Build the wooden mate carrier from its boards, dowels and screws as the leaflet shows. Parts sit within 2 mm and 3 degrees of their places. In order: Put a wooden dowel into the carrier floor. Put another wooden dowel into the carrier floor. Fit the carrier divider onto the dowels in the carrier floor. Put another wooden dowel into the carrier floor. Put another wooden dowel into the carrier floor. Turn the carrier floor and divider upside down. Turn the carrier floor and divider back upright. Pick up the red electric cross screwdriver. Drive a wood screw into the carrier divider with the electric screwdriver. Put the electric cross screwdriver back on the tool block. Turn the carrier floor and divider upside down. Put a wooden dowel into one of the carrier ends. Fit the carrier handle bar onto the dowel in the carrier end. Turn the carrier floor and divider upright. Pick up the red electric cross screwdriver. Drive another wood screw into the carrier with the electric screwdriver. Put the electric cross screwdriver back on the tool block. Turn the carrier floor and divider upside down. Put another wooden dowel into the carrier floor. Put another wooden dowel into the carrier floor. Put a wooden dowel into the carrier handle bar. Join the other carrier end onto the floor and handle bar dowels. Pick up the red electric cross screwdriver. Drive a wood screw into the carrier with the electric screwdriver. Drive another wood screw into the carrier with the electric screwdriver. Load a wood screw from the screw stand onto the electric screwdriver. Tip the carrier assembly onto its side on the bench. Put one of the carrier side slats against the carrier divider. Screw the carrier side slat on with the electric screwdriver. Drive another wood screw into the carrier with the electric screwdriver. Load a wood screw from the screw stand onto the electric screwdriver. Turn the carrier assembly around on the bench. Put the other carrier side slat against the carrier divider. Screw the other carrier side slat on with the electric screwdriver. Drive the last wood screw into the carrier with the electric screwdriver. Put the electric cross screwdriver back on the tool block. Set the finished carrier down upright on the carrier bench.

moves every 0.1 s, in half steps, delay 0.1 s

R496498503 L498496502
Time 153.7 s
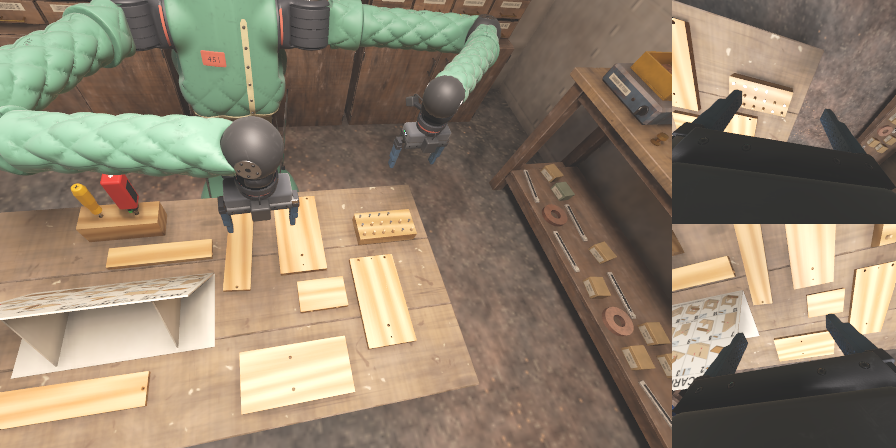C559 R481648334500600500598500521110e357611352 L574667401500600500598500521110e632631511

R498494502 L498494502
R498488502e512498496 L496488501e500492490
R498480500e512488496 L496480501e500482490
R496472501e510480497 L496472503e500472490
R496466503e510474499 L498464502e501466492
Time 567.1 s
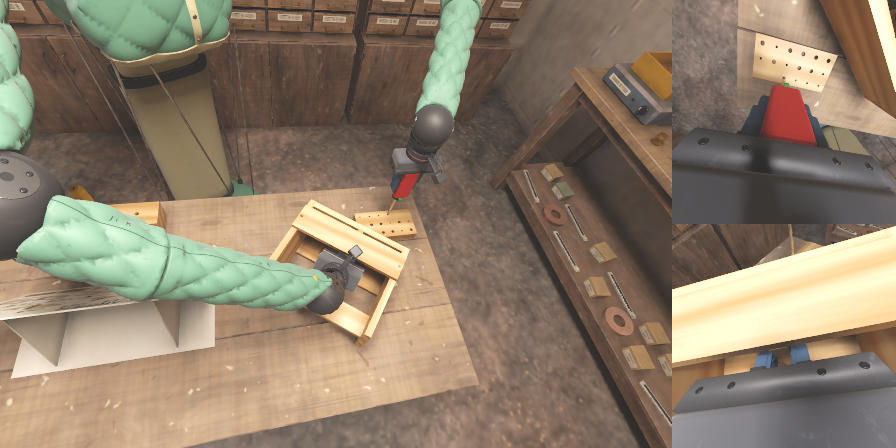C559 R535698345538557572589500453016e417583300 L568674385500600500402500482042e590585505

hold
L496506503
hold
hold
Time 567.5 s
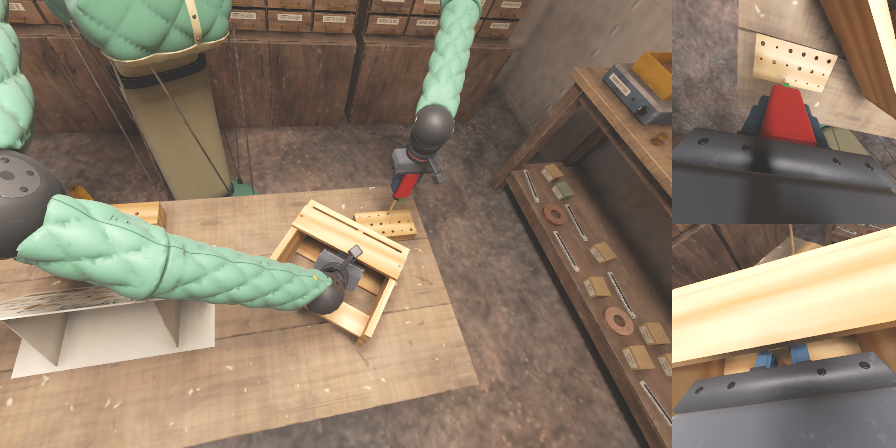C559 R535698345538558572589500453016e417583300 L568674385500600500402500482042e590586505

hold
hold
hold
L496506501500500498500
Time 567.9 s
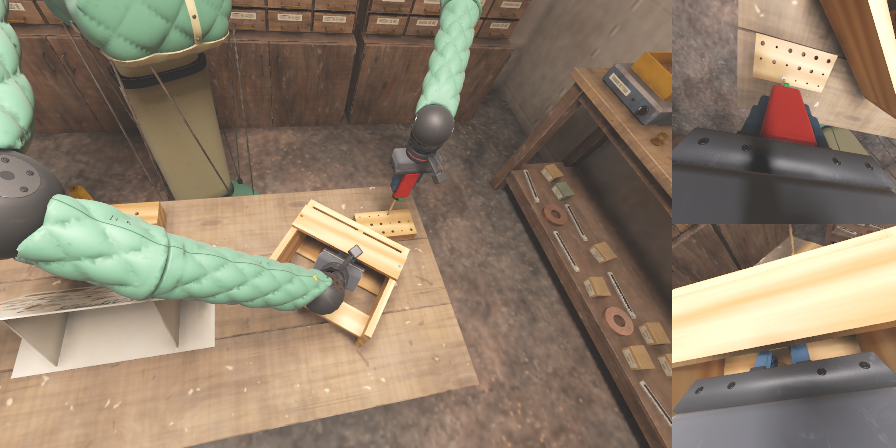C559 R535698345538558572589500453016e417583300 L568674385500600500402500482042e590586505

hold
hold
L498492502
L496470503
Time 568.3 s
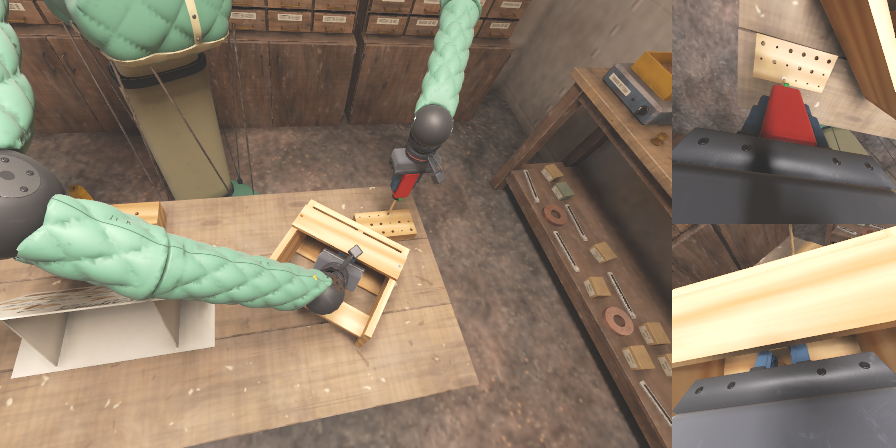C559 R535698345538558572589500453016e417583300 L568674385501600500402501482042e590586505

L496434501
L494406499e506470497
L475398494e506470489
L449396483e508474471
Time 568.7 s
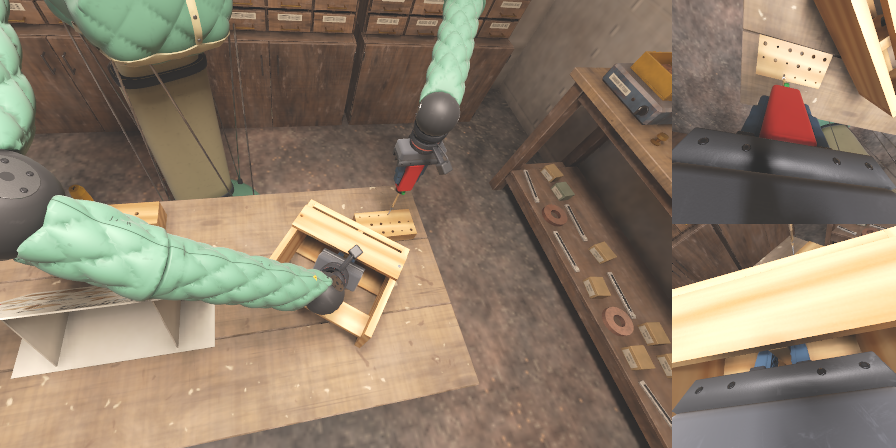C559 R535698345538558572589500453016e417583300 L567662385501600500402501482042e591580507

L421400473e506484446
L402408466e506490430
L389418462e506490420
L387428460
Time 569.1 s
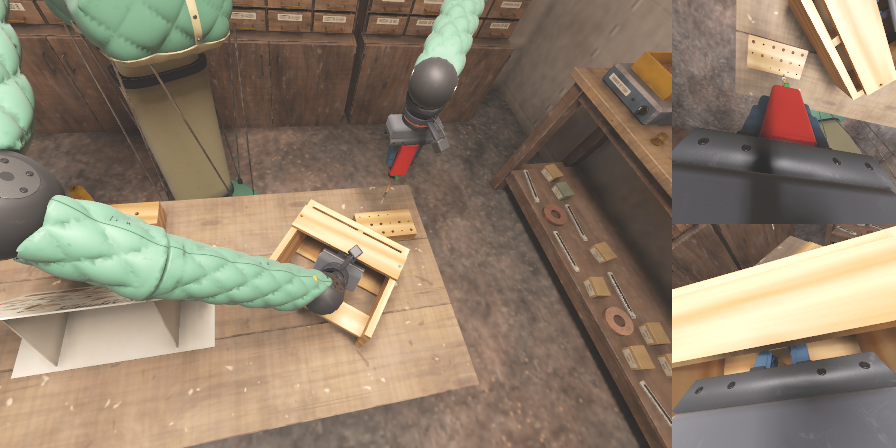C559 R535698345538557573589500453016e417583300 L551643379501600500402501482042e592576496

L381430459
L379434460
L381440459
L381444459e487492385
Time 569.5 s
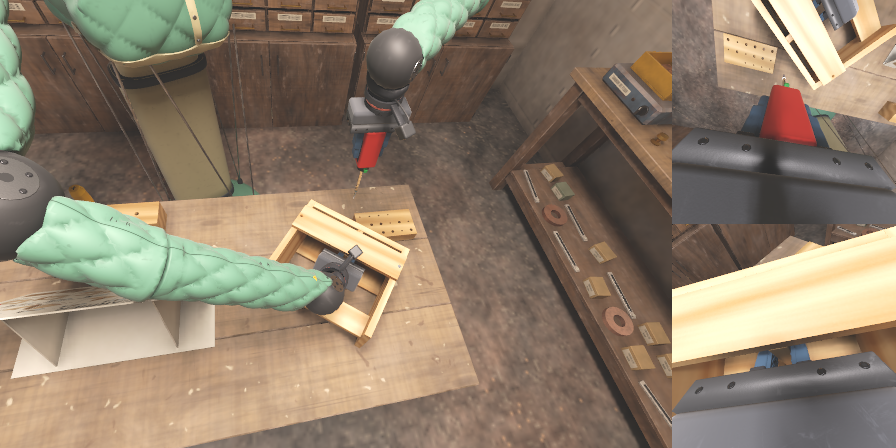C559 R535698345538557573589500454016e417583300 L528630371501600500402501482042e592575476

L387456462e481494388
L396470467e479498398
L419496476
L447520484
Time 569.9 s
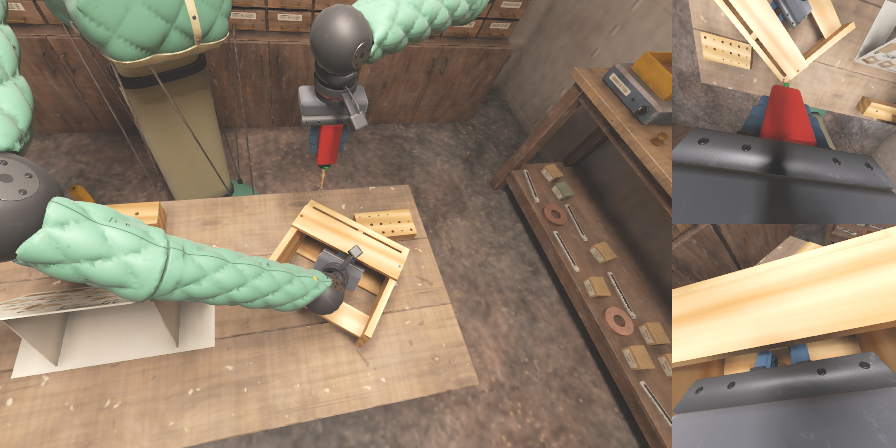C559 R535698345538557573589500453016e417583300 L506623363501600500402501482042e588574455

L473534492
L488532498
L496520501
hold
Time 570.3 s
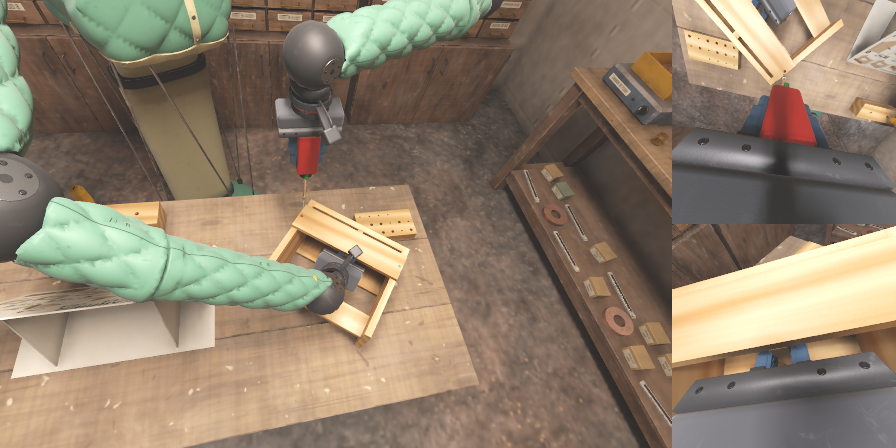C559 R535698345538558572589500454016e417583300 L501630361501600500402501482042e587578452

L496498501
hold
hold
hold
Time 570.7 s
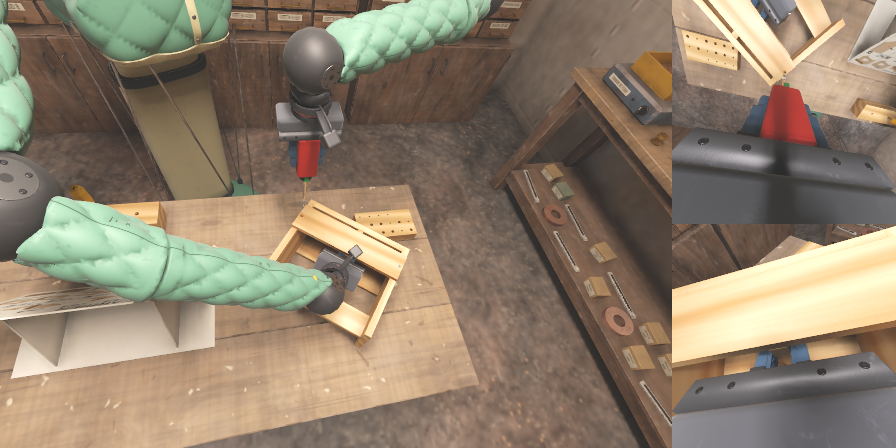C559 R535698345538557573589500453016e417583300 L501630361501600500402501482042e587578452

hold
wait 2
L496508501
L496522499
L494530499500500502500
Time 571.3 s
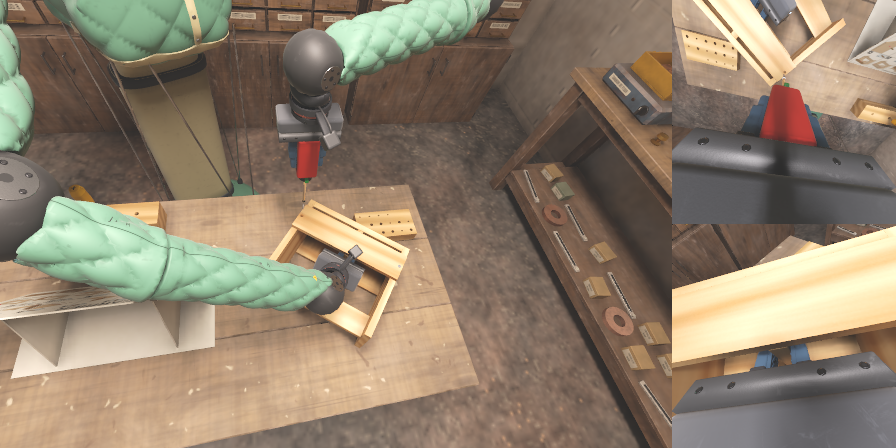C559 R535698345538557572589500453016e417583300 L501633361501600500402501482042e586580453

L496526499
L496524501
L496522503
L496512503
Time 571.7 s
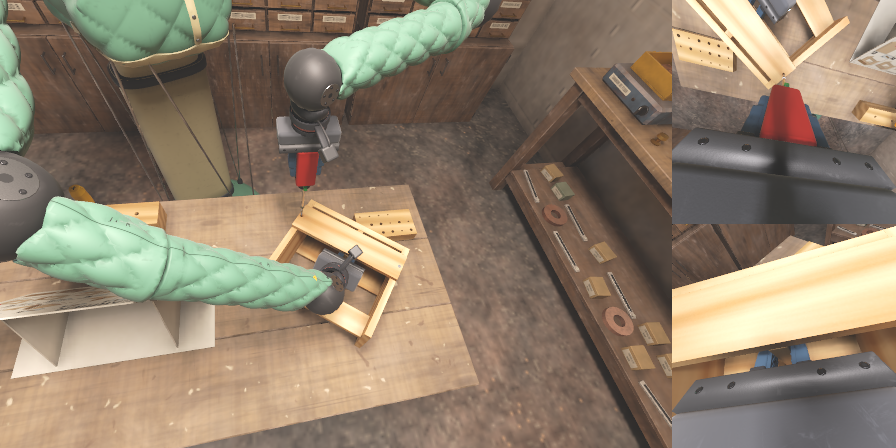C559 R535698345538557572589500454016e417583300 L501639361500600500402500482042e586583453

hold
hold
hold
L496504501
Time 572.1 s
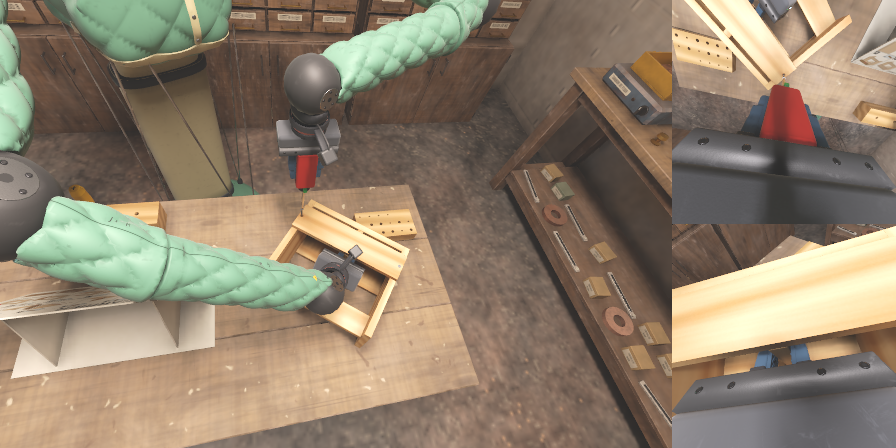C559 R535698345538557572589500454016e417583300 L501640361500600500402500482042e586584453

L496512501
L496516501
L498514500
L498510500
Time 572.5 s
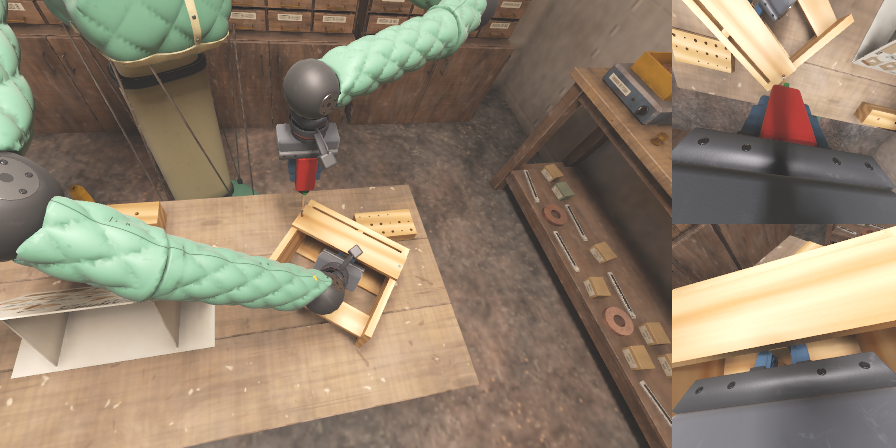C559 R535698345538558572589500453016e417583300 L501642361500600500402500482042e586585453

L496512501e497504494
hold
L496514501
hold
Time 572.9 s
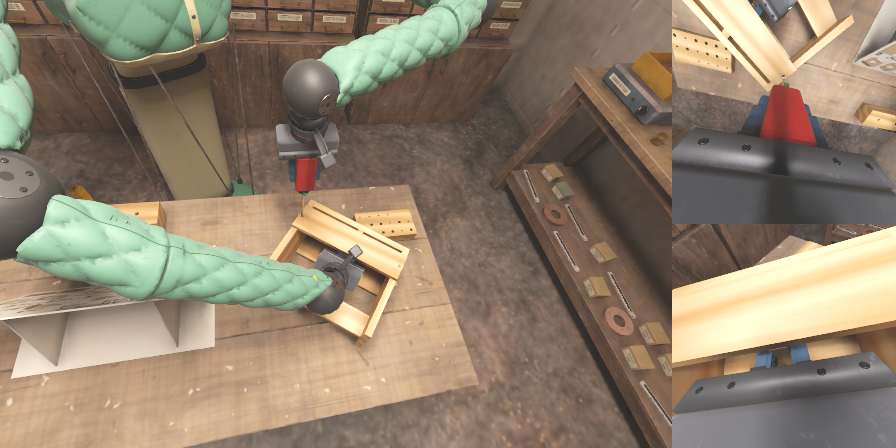C559 R535698345538558572589500453016e417583301 L501642361500600500402500482042e586584453

hold
L496514503
L496514501
L496514501
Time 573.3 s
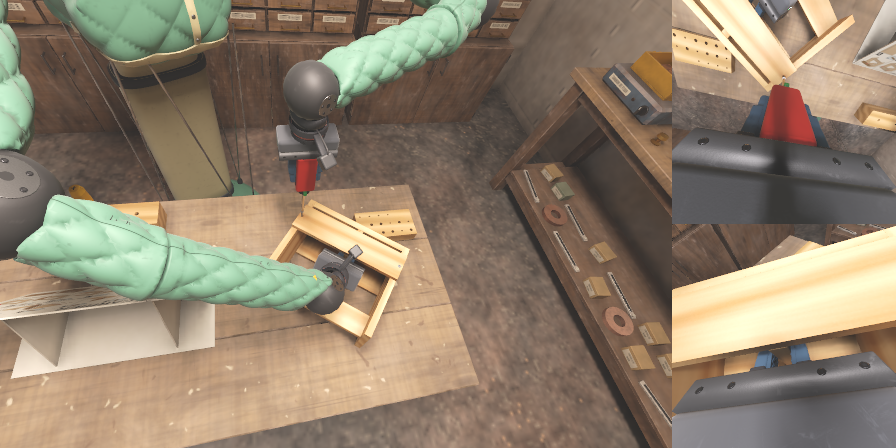C559 R535698345538558572589500453016e417583301 L501643361500600500402500482042e586584453

hold
hold
hold
hold
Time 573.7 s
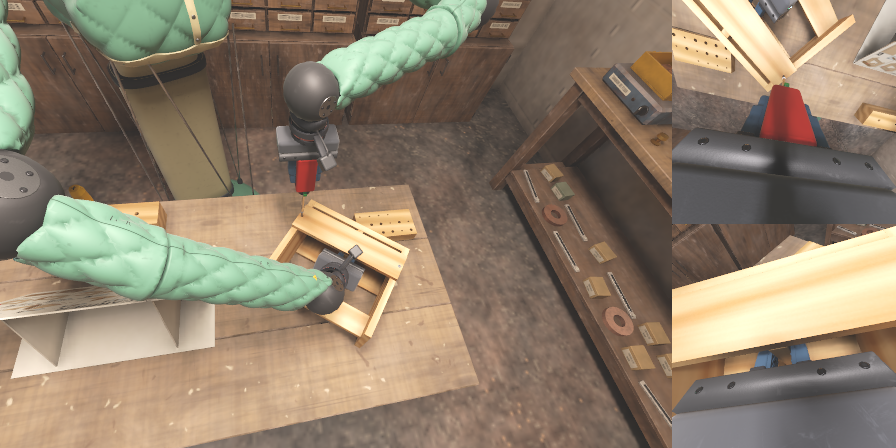C559 R535698345538558572589500453016e417583301 L501643361500600500402500482042e586585453

hold
hold
hold
L496514503
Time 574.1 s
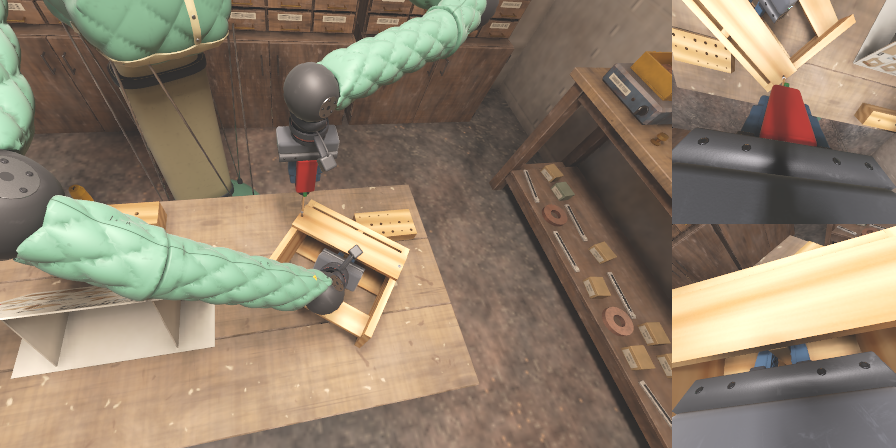C559 R535698345538558572589500453016e417583300 L501643361500600500402500482042e586585453

L496518503
L496524503
L496528501
L496528501
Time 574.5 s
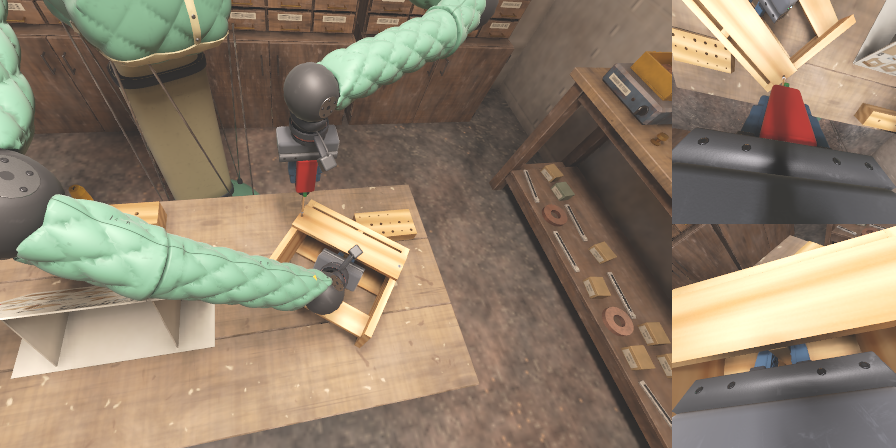C559 R535698345538558572588500453016e417583301 L501643361500600500402500482042e586585453

hold
L496528503
L496528503
L496528503
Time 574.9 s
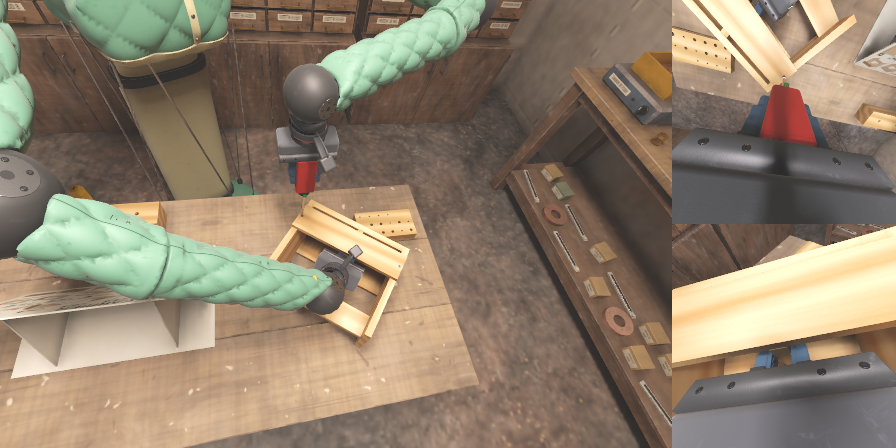C559 R535698345538558572589500453016e418583301 L501644361500600500402500481042e586585453

hold
L496528503
hold
L496528503
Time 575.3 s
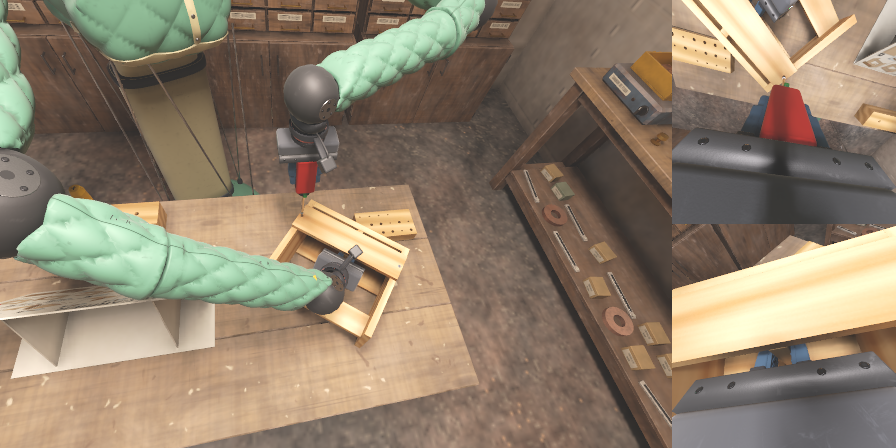C559 R535698345538558572589500453016e418583301 L501644361500600500402500481042e586586453

hold
L496528503
hold
L496528503
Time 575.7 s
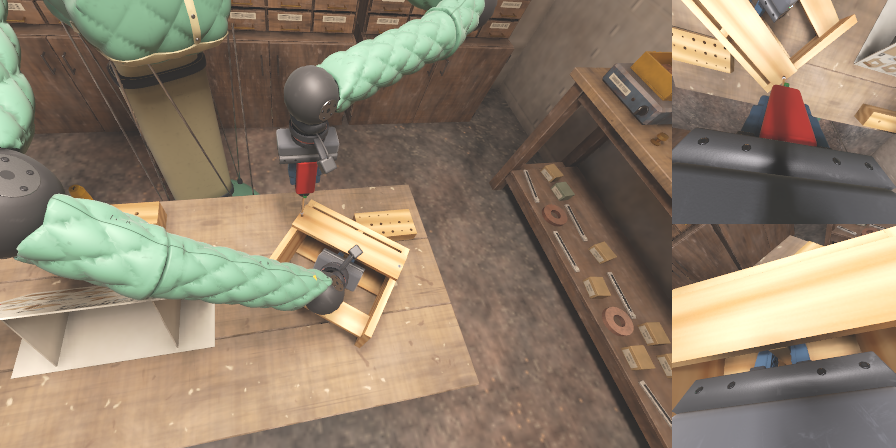C559 R535698345538558572589500453016e418583301 L501645361500600500402500481042e586586453

hold
L496528503
hold
L496528503
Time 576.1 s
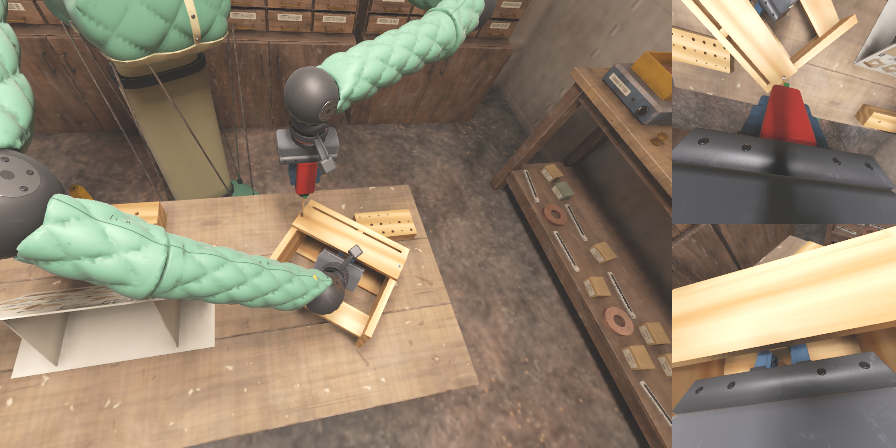C559 R535698345538558572589500453016e418583301 L501645361500600500402500481042e586586453

hold
L496528503
hold
L496528503
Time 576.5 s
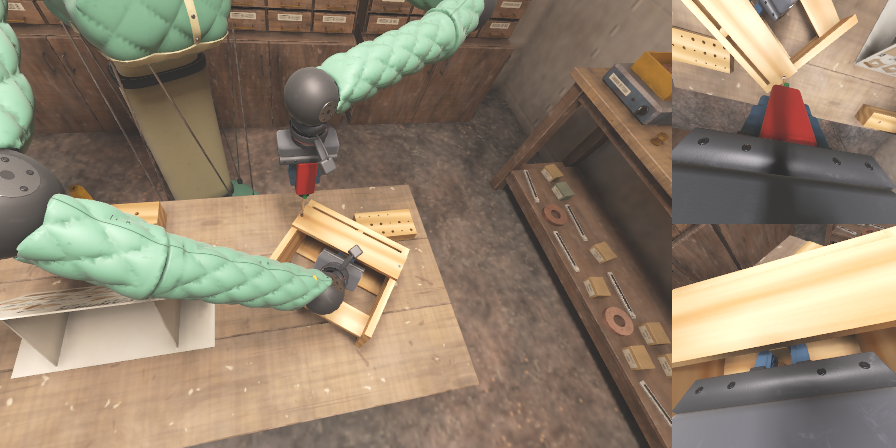C559 R535698345538558572589500453016e418583301 L501645361500600500402500481042e586586453

hold
L496528503
hold
L496528503
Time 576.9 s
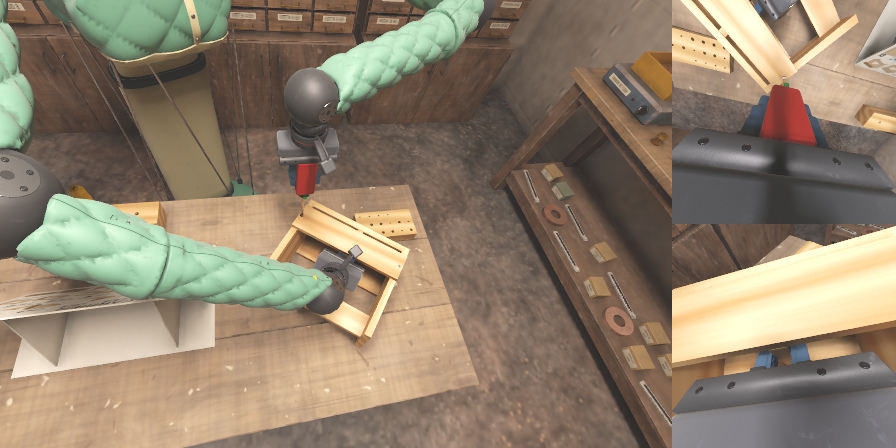C559 R535698345538558572588500453016e418583301 L501646361500600500402500481042e586586453

hold
L496528503
hold
L496528503
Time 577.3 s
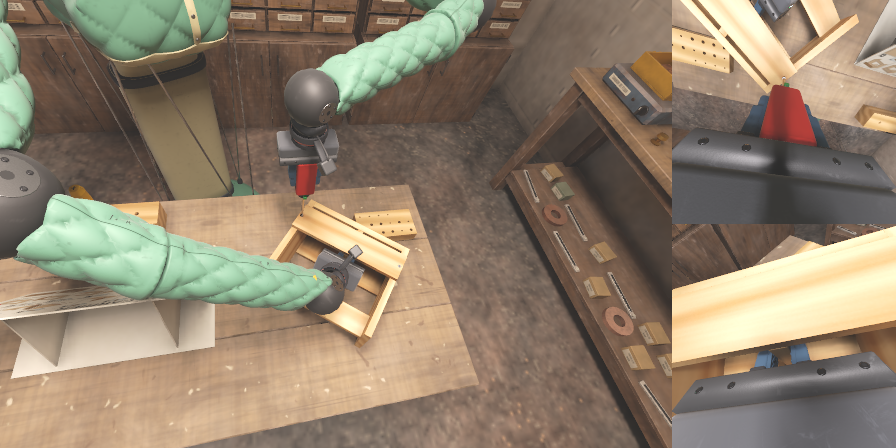C559 R535698345538558572588500453016e418583301 L501646361500600500402500481042e586586453

hold
L496528503
hold
L496528503
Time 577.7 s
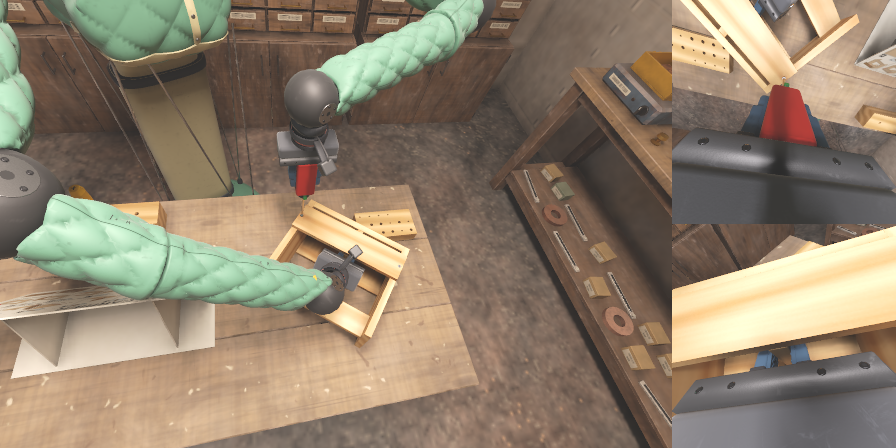C559 R535698345538558572588500453016e418583301 L501646361500600500402500481042e585587453

hold
L496528503
hold
L496528503
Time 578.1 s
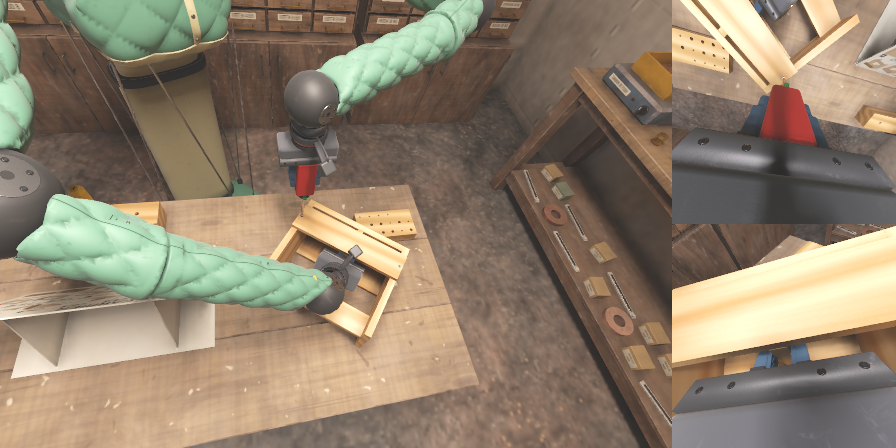C559 R535698345538558572588500453016e418583301 L501646361500600500402500481042e585587453

hold
L496528503
L496528503
L496530503
